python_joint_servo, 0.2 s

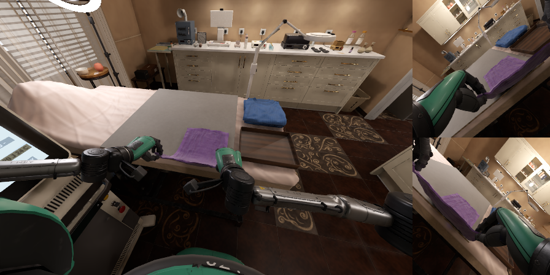R joints 56 33 -87 131 -1 -89 78, 387 14 982, 34 2 -94, 92 21 34, 0, tips 15 39 125, 21 53 126, 4 52 126, -13 47 122, -27 48 110. L joints 8 100 -39 140 -3 -34 94, 395 262 981, 33 -7 -94, -92 19 -34, 6, tips 16 -40 123, 21 -57 125, 4 -64 125, -12 -56 122, -27 -58 109. Torso joints 341. Base. Head 10 42. Camera 98 15 1402, 71 13 -70, 17 -98 -1
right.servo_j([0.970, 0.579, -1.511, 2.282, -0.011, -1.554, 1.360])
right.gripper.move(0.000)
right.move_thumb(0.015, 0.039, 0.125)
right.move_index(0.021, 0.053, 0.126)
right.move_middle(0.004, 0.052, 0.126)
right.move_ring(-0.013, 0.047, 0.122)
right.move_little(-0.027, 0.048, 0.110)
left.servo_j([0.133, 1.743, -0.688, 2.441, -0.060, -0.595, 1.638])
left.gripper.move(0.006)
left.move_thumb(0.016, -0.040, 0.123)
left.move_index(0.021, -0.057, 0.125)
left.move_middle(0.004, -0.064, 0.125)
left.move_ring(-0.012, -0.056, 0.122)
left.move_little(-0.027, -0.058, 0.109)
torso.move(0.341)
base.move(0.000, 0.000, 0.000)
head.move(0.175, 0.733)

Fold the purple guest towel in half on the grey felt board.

right.servo_j([0.969, 0.579, -1.512, 2.285, -0.013, -1.556, 1.360])
right.move_thumb(0.017, 0.058, 0.119)
right.move_index(0.020, 0.042, 0.122)
right.move_middle(0.005, 0.047, 0.123)
left.servo_j([0.135, 1.747, -0.692, 2.444, -0.066, -0.596, 1.645])
left.gripper.move(0.000)
left.move_thumb(0.016, -0.042, 0.122)
left.move_index(0.020, -0.054, 0.124)
left.move_middle(0.005, -0.064, 0.125)
